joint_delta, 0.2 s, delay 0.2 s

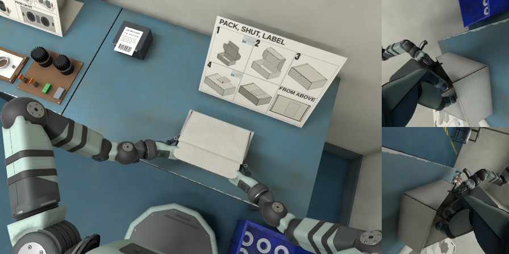R joints 109 39 5 125 -51 13 -174, 447 -126 895, 83 19 -52, -21 98 3, 1, tips 11 26 103, 15 40 104, 3 40 103, -10 46 102. L joints 102 40 22 125 -40 18 -173, 451 77 893, 82 -21 -53, 22 98 -4, 2, tips 11 -25 105, 17 -39 104, 3 -40 104, -10 -49 101. Torso joints 746. Base. Camera 250 -38 1777, 28 11 -95, 36 -93 -1

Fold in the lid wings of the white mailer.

R539495470516511476560509t501496500i499508500m500508500r500507500 L509485473510471501501508t501504500i500494501m500493500r500494500 B500500500
